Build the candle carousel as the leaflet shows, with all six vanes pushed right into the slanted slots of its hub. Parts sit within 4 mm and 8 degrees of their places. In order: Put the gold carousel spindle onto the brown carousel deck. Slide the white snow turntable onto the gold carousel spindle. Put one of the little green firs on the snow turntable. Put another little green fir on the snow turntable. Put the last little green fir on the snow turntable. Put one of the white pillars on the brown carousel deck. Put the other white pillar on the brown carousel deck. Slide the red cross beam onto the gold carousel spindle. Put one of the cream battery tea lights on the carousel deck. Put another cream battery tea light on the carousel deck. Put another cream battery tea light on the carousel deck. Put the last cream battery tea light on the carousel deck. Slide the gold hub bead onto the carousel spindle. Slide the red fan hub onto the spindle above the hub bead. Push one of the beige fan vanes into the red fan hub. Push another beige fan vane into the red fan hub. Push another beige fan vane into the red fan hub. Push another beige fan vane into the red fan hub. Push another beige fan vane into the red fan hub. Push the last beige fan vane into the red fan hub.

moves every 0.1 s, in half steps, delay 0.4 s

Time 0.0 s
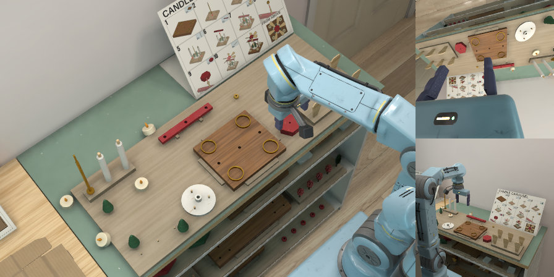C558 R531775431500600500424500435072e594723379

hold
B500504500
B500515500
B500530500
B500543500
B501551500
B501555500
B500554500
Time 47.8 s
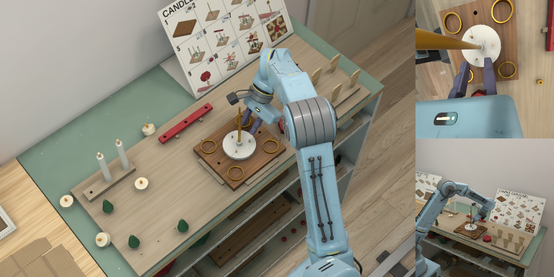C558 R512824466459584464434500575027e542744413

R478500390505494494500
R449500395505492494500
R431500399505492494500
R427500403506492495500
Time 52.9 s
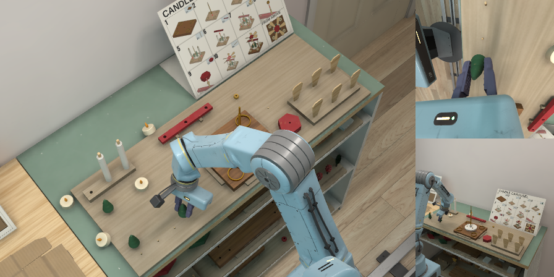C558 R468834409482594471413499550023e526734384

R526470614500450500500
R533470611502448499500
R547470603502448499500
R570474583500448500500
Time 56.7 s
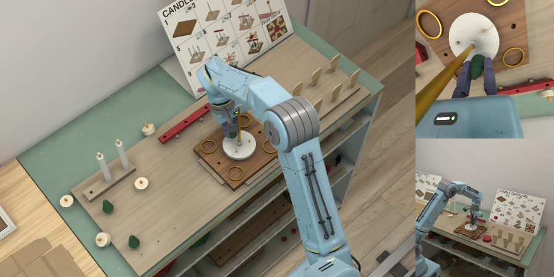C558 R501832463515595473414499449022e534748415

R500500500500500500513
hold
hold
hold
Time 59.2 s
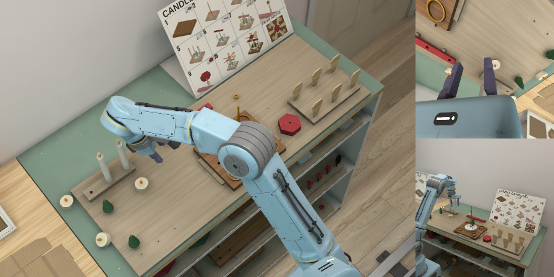C558 R454816433533594500498500400042e509749399

R428548450499452498500
R455546469500470500500
R479540486500486500500
R496522498
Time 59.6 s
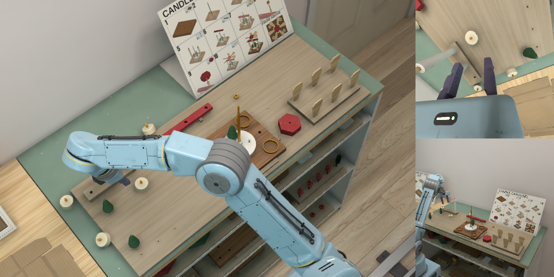C558 R432818418530594515543501410042e495756392

hold
hold
hold
hold
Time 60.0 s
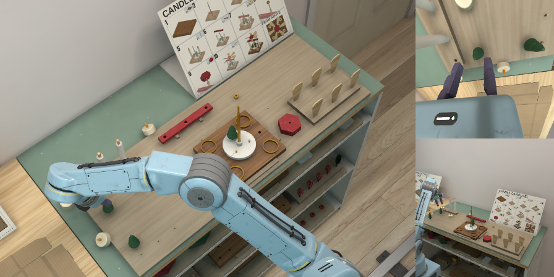C558 R422827410526594522564500424042e488762389

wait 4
R501518504
R501536507
R499546508
R498544507
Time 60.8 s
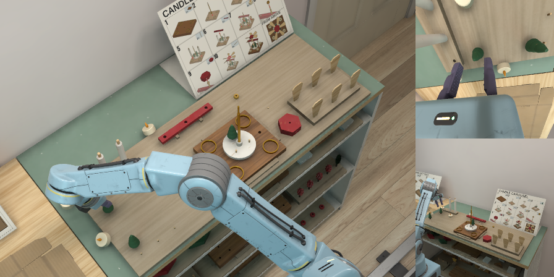C558 R422829410526594522564500424042e487763390

R498542504
R498536504
R498524504
R498512504
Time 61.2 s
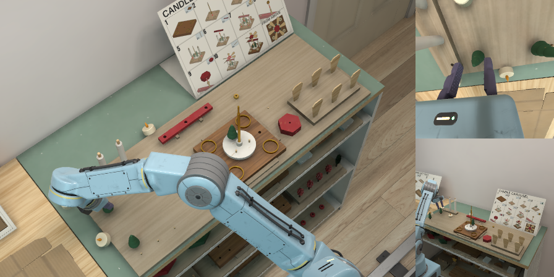C558 R422835411526594522564500423042e486765391

hold
hold
R500500500501500502460
R500500500500500500460
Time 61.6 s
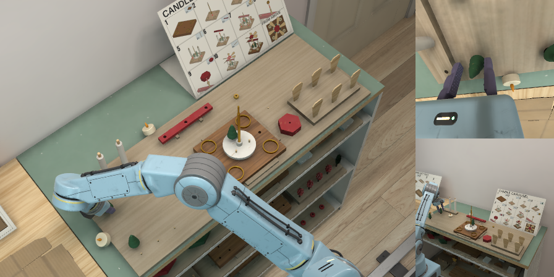C558 R421842412526594522564500423042e485768393

R500500500500500500460
hold
hold
hold
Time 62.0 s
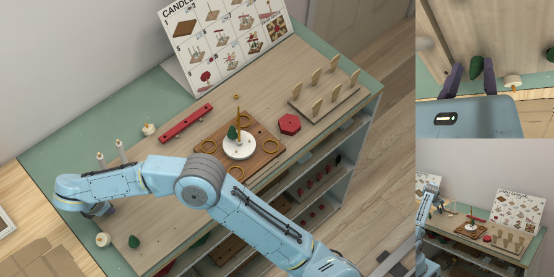C558 R421843412526594522564500423040e485768393

hold
hold
R500484500
R507468499
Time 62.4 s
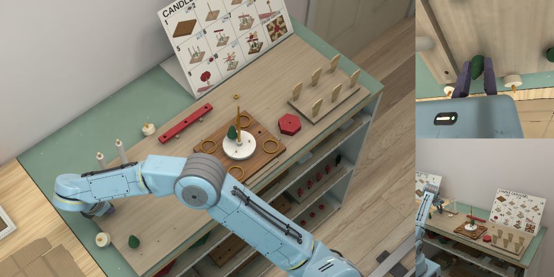C558 R421843413526594522564500423023e485768393

R537460502500496500500
R572460507500492500500e567434514
R600464511500490500500
R615472511500488500500
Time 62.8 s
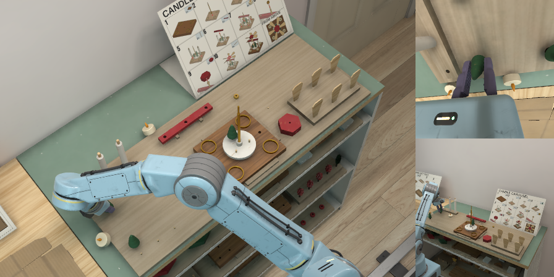C558 R421842412526594522564500423023e485768393

R618474512499488498500
R619472516499488498500
R618472527500488500500
R615472537500488500500
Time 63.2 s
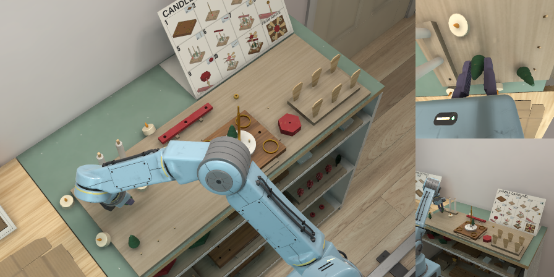C558 R438833414524594524569501428022e498755394

R611472548499488498500
R608472558499486498500
R600472567500486500500
R598472573500488500500
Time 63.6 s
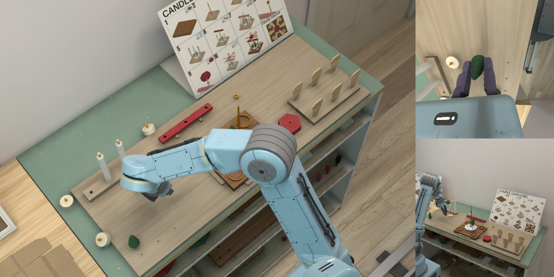C558 R465827419522594526576501435022e520739391

R593474577502488499500
R589480575502488499500
R572506560500490500500e533498510
R549534543500494500500
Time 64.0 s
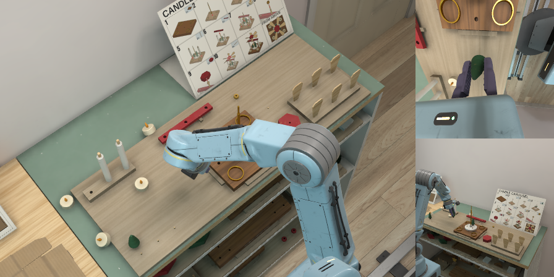C558 R485822430519594527581500442022e538731385

R524546524
R506542508
R502526499
R500508500
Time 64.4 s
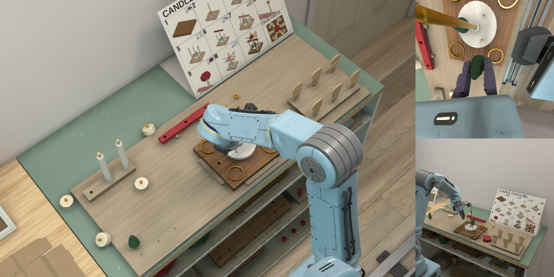C558 R505820446517594529586500449022e547729383

hold
hold
hold
hold
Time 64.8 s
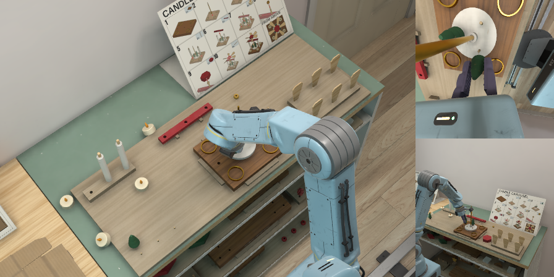C558 R507827448517594529586500450022e547730389

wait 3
R503506508
R507510515497500500500
R508512517
R505512514
hold
hold
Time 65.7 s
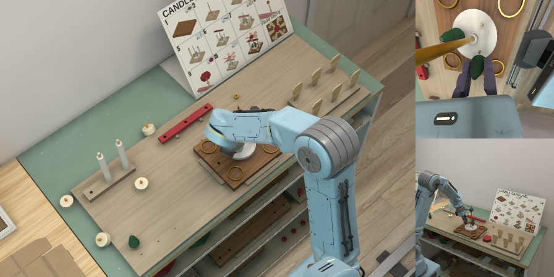C558 R508828449517594529587500450022e547731389

hold
hold
R500504500
R502506499
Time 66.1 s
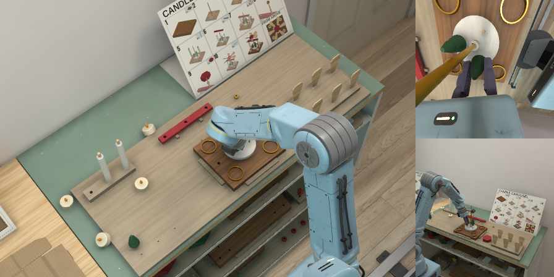C558 R508830451517594528586500450022e547732392

R502508499
R500506500
R498508501
R500508500
R500508500
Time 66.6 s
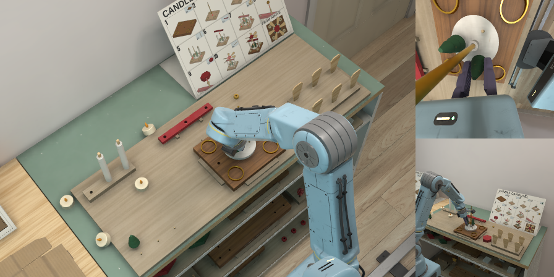C558 R509831451517594528586499450022e547732393

R501508502
hold
R500502500
hold
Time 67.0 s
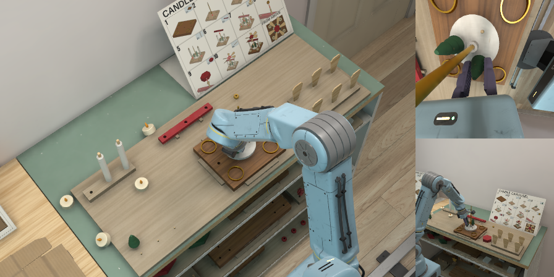C558 R509832451517594528586499450022e546732394

hold
R500500500500500500513
hold
hold
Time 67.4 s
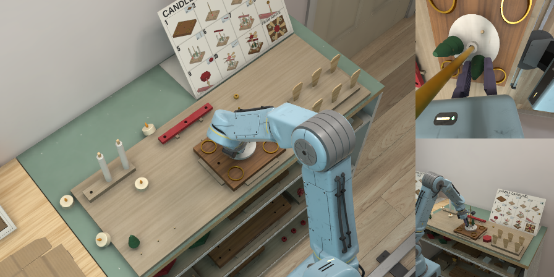C558 R509833451517594528586500450022e546733394

hold
hold
hold
R501486494
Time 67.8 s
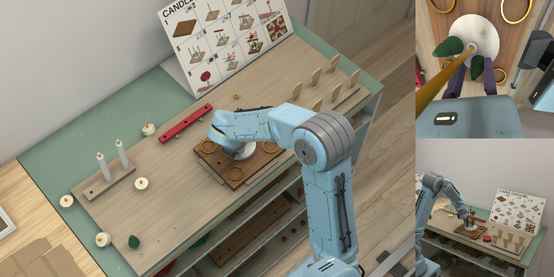C558 R509833451517594528586500450036e546733394

R500470487
R495448481
R487438477498502501500
R467446465498518501500
R447466448500538500506
R428488437499554498500
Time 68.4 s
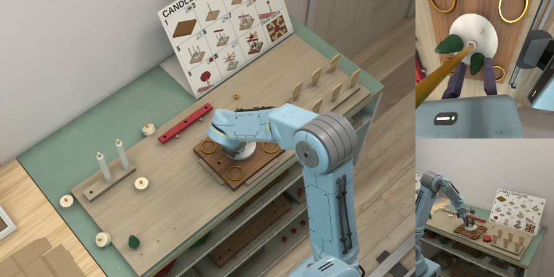C558 R509830450517594528586500450036e547731391

R420500430499564498500
R416508428500568500500
R415508427500570500500
R415506427500568500500
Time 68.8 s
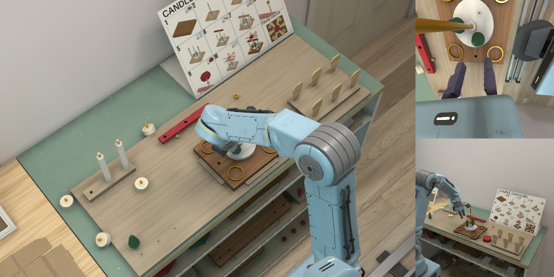C558 R502819442520595525579500438036e545729384

R413508428500568500500
R414508425499568498500
R413508428499568498500e440532514
R413506428500568500500e443532509
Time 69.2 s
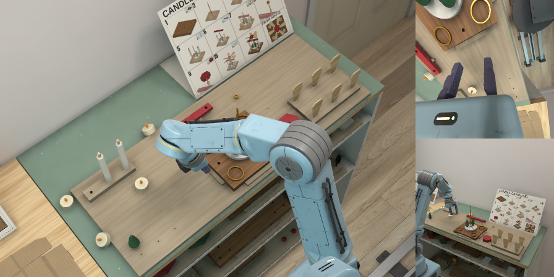C558 R486820429530594514544500410042e533733389

R415506427498568501500
R411508425498570501500
R413508431500568500500
R416510431500566500500
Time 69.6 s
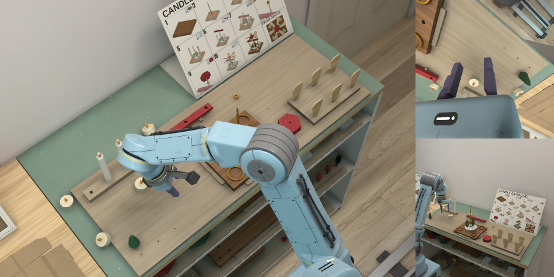C558 R465821411534594495487500401042e519740392

R422514436500560500500
R448524459500540500500
R475530484500518503500
R493522498500506503500
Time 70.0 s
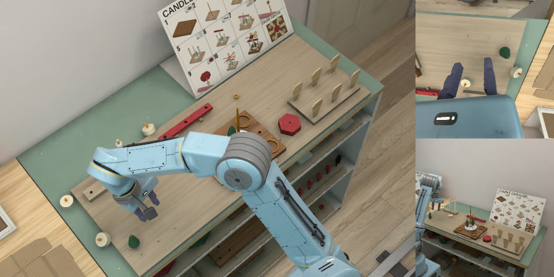C558 R445823394527594479439500421042e507746390

hold
hold
hold
R500500500
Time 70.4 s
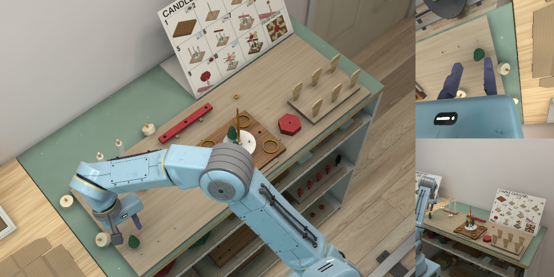C558 R434828385520594472418500443042e499750388

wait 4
R504516502
R508534504
R508546504
R505546504
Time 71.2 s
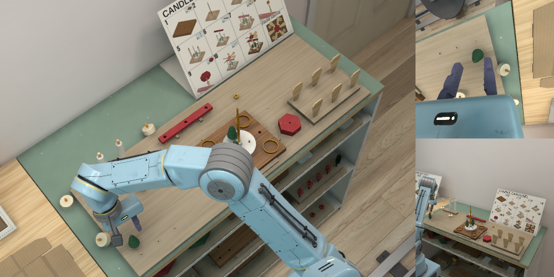C558 R433828385519594472417500444042e499751388

R504544502
R502534503
R502524503
R502512503
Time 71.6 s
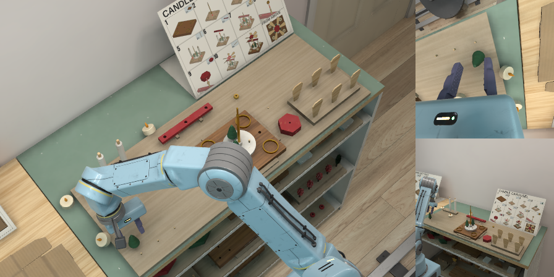C558 R435835385519594472417500444042e498752389

R503504500
hold
R500500500
R500500500500500500460
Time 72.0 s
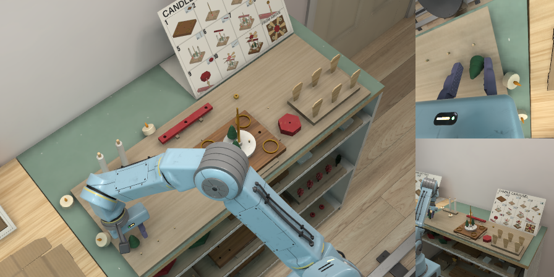C558 R435842386519594472417500444042e496754391

R500500500500500500460
R500500500500500500460
hold
hold
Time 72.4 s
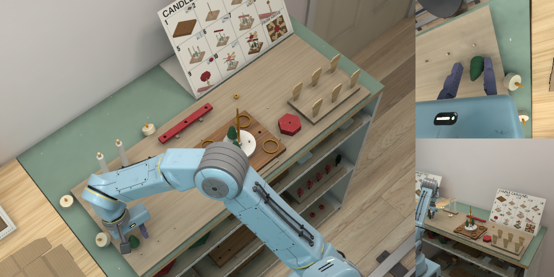C558 R436843386519594472417500444042e496754391

hold
hold
hold
R499486498
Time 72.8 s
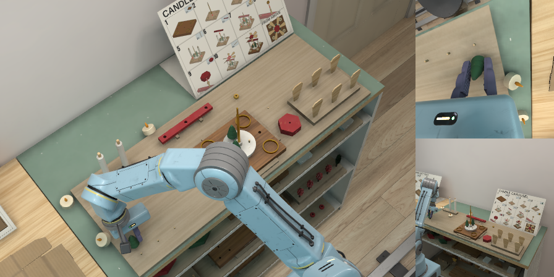C558 R436843386519594472417500444023e497754391

R503470500500502500500
R530462512500514500500
R558462526500530500500
R582462537500544500500
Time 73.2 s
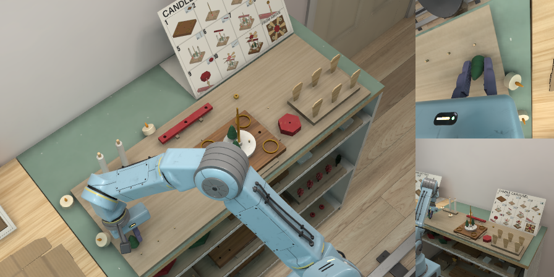C558 R436842386519594472417500444023e496754391

R596466542500550500500
R604470546499552498500
R604472546497554500500
R602472547500554500500
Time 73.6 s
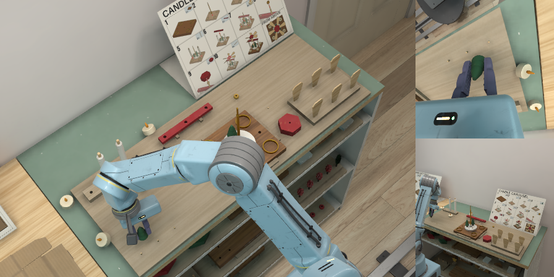C558 R444834390514594469409500458022e504748390

R604470548500554500500
R602470547500554500500
R602472547500554500500
R602472547499552498500
